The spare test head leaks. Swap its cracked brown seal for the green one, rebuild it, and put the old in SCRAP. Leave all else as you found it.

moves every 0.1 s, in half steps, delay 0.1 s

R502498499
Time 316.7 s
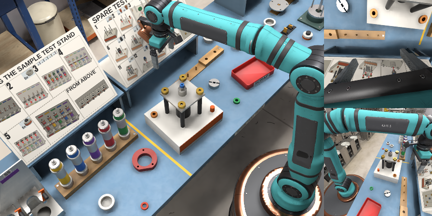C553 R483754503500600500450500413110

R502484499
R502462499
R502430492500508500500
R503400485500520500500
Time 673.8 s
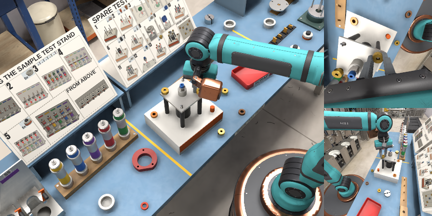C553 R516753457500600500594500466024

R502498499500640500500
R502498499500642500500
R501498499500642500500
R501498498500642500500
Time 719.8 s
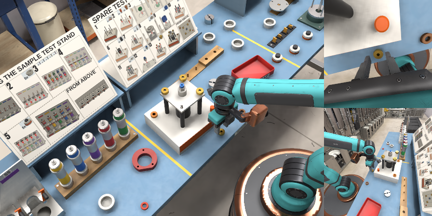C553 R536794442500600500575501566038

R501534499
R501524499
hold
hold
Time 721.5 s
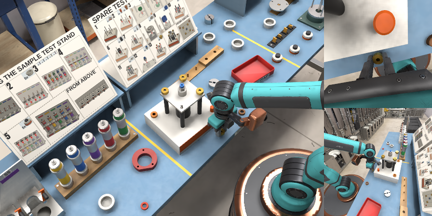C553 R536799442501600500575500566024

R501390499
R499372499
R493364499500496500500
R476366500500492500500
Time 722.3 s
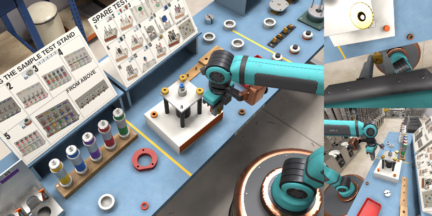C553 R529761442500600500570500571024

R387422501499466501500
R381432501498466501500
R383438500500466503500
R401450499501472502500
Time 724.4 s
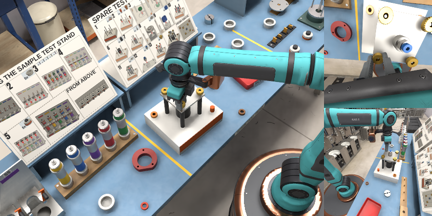C553 R499753443500600500545500589024

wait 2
R502500499500546500500
R502500499500594500500
R502500499500632500500
R502500499500644500500
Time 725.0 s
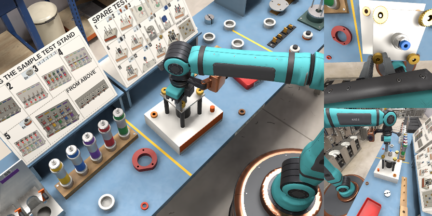C553 R499753443500600500561500579024

R501500498500648500500
R501500498500650500500
R501500498500650500500
R500500498500650500500
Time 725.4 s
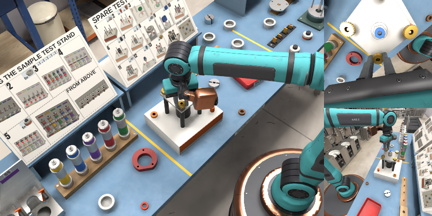C553 R499753443500600500600500510024

R500500498500650500500
R499500498500650500500
R499500498500650500500
R499500499501648501500
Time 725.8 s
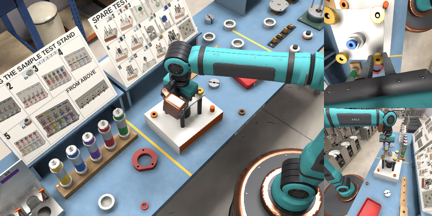C553 R499753443500600500574500433024

R498500499502648501500
R498500499502650501500
R500500500502650500500
R500500500502650500500
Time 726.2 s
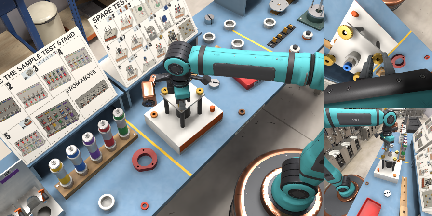C553 R499753443501600500500500400024

R500500500502650501500
R500500500503650501500
R500500500503650500500
R500500500502650501500
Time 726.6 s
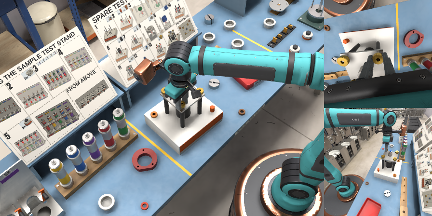C553 R499753442500600499426500433024

R500500500502650501500
R500500500500650500500
R500500500500650498500
R500500500500648498500
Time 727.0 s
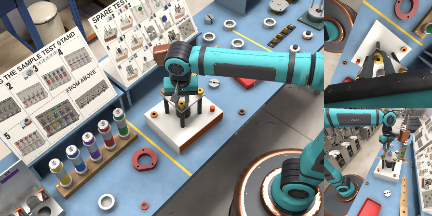C553 R499753442500600499401500510024

R501500502501648497500
R501500502502644499500
R501500501501618499500
R502500501500584500500
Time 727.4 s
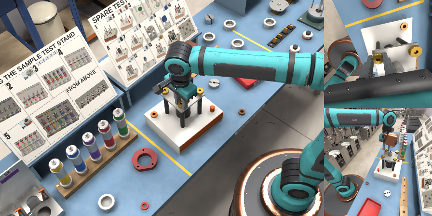C553 R499753442499600500440500580024

R502500501500548500500
hold
hold
hold
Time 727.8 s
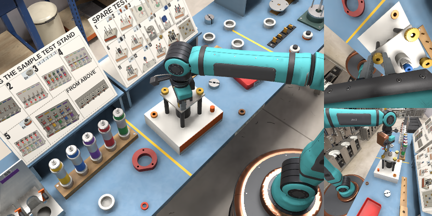C553 R499753443499600500473500596024

hold
R502500500500500498514
R502500500500500498509
hold
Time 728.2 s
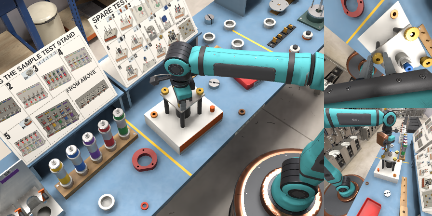C553 R499753443500600500474500597036

hold
R502496499500492500500
R502498499500454500500
R502498499500408500500
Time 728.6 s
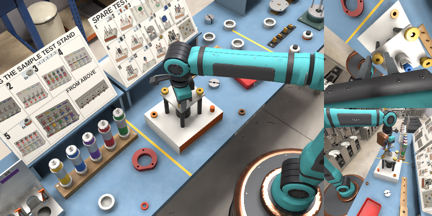C553 R499753443500600500472500596033

R503498499500374500500
R503498499499358502500
R503498500499352502500
R503498500498352501500
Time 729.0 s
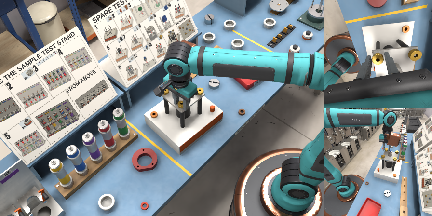C553 R499753443500600500418500558033

R502498499501352502500
R500498500501352502500
R502498500500350502500
R502498500500350500500
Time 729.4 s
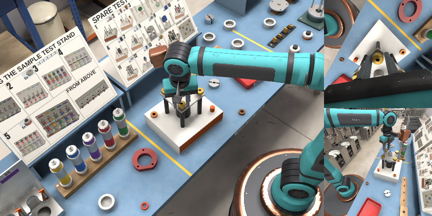C553 R499753443500600500402500478033

R503498499500352500500
R503496499499352502500
R503496500499352501500
R503498500498352501500
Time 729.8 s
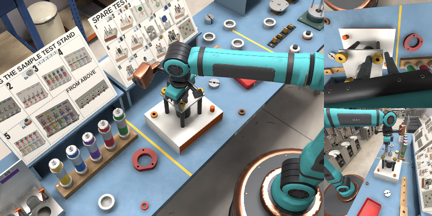C553 R499753442500600501451501413033

R502498499498352501500
R500498500500352500500
R502498500500352500500
R502498500500350500500
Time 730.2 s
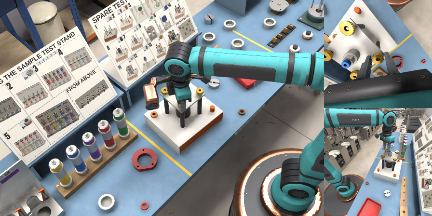C553 R499753443500600501531501405033

R503498499499350497500
R501498498500352497500
R501498499499352499500
R502498499499352498500
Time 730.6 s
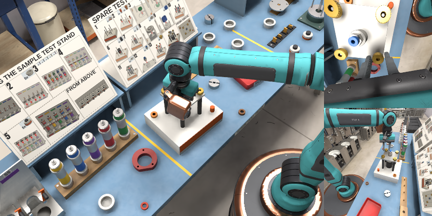C553 R499753443500600500591500459033

R503498501500352500500
R502498500500352500500
R502498500500352500500
R503498499501358498500
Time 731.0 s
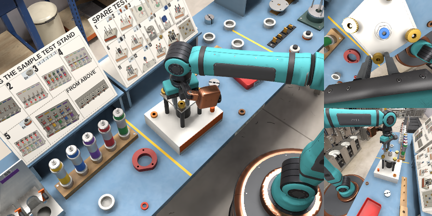C553 R499753443499600500592501540033

R501498498501388498500
R501498499501426499500
hold
hold
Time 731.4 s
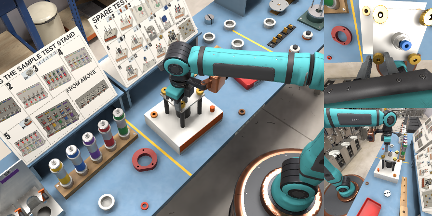C553 R499753442500600500553500585033

hold
R503498501500500500467
hold
hold
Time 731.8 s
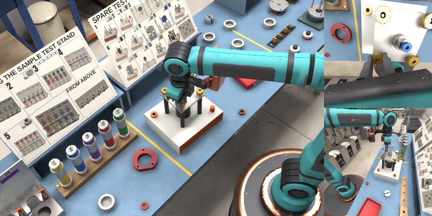C553 R499753443500600500550500587024

hold
R502498499501506502500
R502498499501546502500
R502498499500590500500
R502498499500628500500
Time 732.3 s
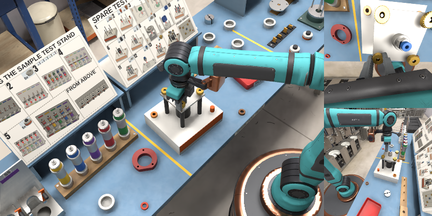C553 R499753443500600500555500584024

R502498499500642500500
R501498498500646500500
R501498498500648500500
R501498498500648500500
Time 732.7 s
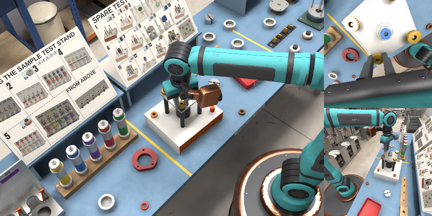C553 R499753443500600500597500525024

R500498498500650500500
R500498500500648500500
R500498500500648500500
R500498500500648500500
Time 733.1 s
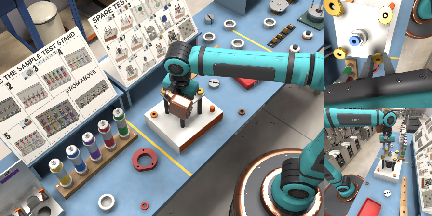C553 R499753443500600500583500445024

R500498500500650500500
R500498500502650501500
R500498500502648501500
R500498500502648500500
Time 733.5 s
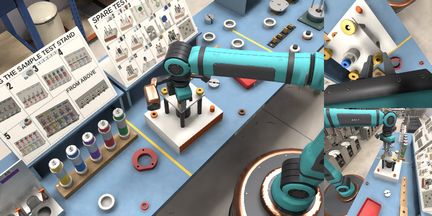C553 R499753443500600500515500401024

R500498500502648500500
R500498500502648499500
R500498500502648499500
R500498500500650500500
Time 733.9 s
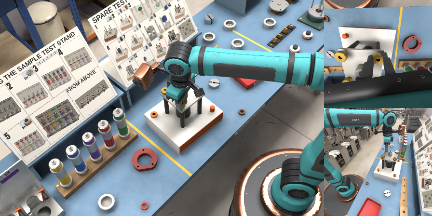C553 R499753442500600500437500422024

R500498500500650500500
R500498500500650500500
R500498500500648498500
R500498500500648498500
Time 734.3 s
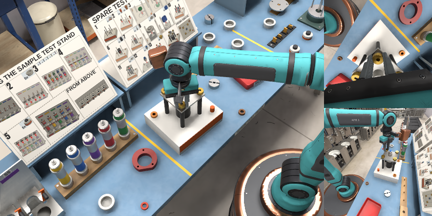C553 R499753442500600500400500495024

R500498500500648500500
R500498500500648500500
R500498500500644500500
R500498500500616500500
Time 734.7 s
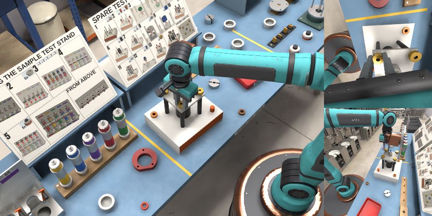C553 R499753443499600500429500570024

R502498501500584500500
R502498501500546500500
hold
hold
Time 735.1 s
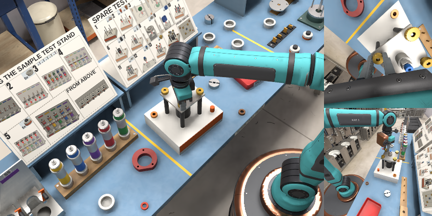C553 R499753443500600500476500597024

R502498500500502500500
hold
hold
R502498500500500500514
R502498500500500500509
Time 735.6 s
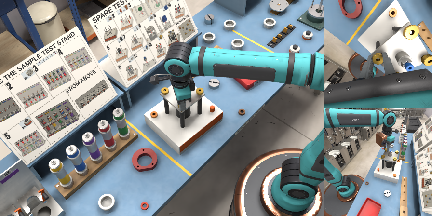C553 R499753443500600500479500598024

hold
hold
R502498498500476500500
R502498498500430500500
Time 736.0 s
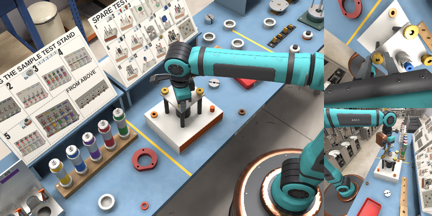C553 R499754443500600500479500598033

R500498498500388500500
R501498498500364500500
R501498498500354500500
R503498500500352500500
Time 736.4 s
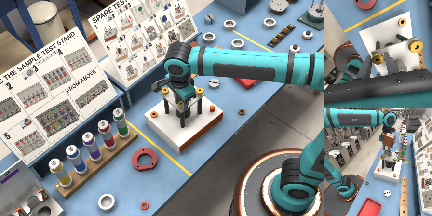C553 R499754443500600500436500577033

R503498500500352500500
R503498501501352502500
R502496500500352502500
R502496500500352502500
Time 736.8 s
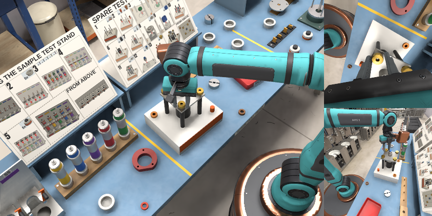C553 R499754443501600500400501504033

R502498500500352502500
R502498501499350502500
R503498499498350499500
R503498500499350499500
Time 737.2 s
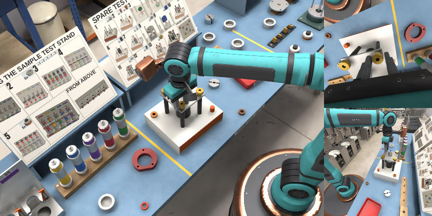C553 R499754443500600501430500429033

R502498499500352500500
R502498499498352501500
R502498500498352500500
R502498500498352500500
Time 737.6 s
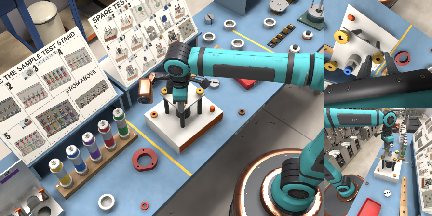C553 R499753443500600501506501400033

R502498501498352499500
R503498499500352500500
R501498498500352500500
R502498499500352500500
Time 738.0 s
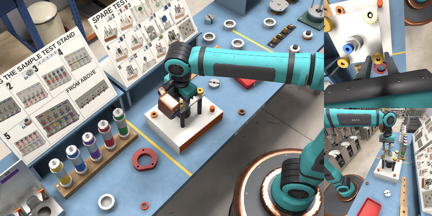C553 R499753443500600500578500437033

R502498499499352498500
R502498499499352498500
R502498500500350498500
R502498500502350498500
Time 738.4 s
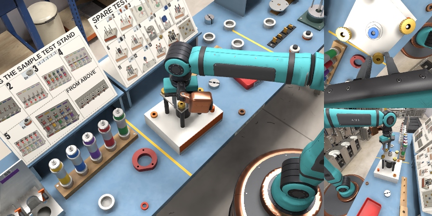C553 R499753443499600500599501515033

R502498501502372501500
R503498499502408501500
R501498499500448500500
R502498499502476499500
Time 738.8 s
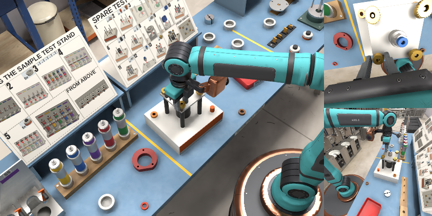C553 R499754443499600500563501578033

hold
hold
R503498501500500500467
hold
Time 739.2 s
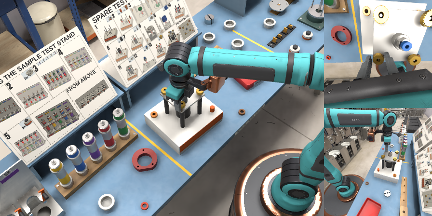C553 R499754443500600500554500584033

R502498499
hold
R502498499500526500500
R502498499500570500500
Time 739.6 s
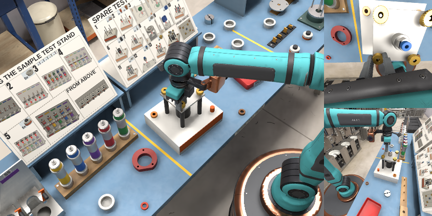C553 R499754443500600500554500584024

R502498499500612500500
R502498499500636500500
R501498498500644500500
R501498498500648500500
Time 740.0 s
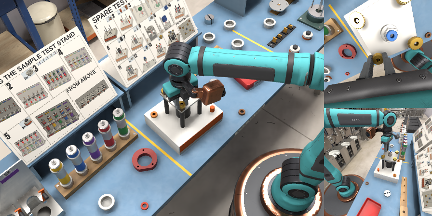C553 R499754443500600500592500539024

R501498498500648500500
R500498498500648502500
R500498498500648502500
R499498498501650502500
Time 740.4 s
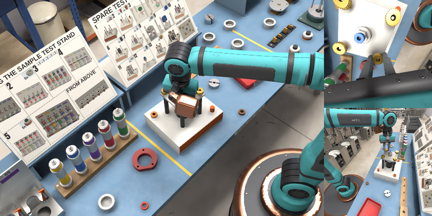C553 R499754443500600500591500459024

R499498498501650502500
R499498499501650501500
R498498499502648501500
R498498499502648501500
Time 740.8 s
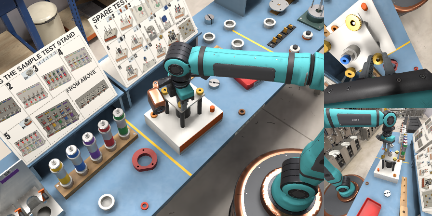C553 R499754443500600500530500405024

R498498500502648500500
R500498500502648500500
R500498500502648501500
R500498500503648501500
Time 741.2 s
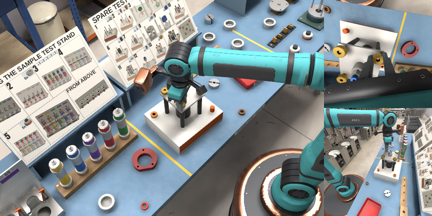C553 R499754442500600499450500413024

R500498500501650502500
R500498500502650501500
R500498500502650501500
R500498500502648501500
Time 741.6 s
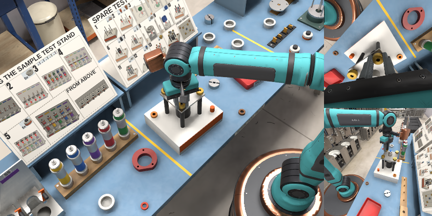C553 R499754442500600499402500479024

R500498502502648500500
R500498502502648500500
R501498502502648499500
R501498502502648499500
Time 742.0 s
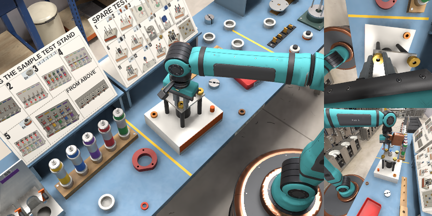C553 R499754442499600500419500558024

R501498501501632499500
R502498501501602498500
R502498501501564498500
hold
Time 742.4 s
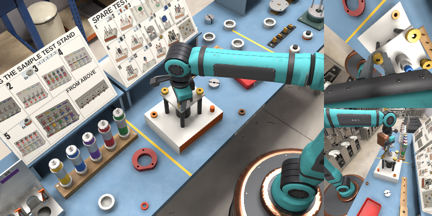C553 R499754443499600500475500597024

hold
R502498500500504500500
hold
hold
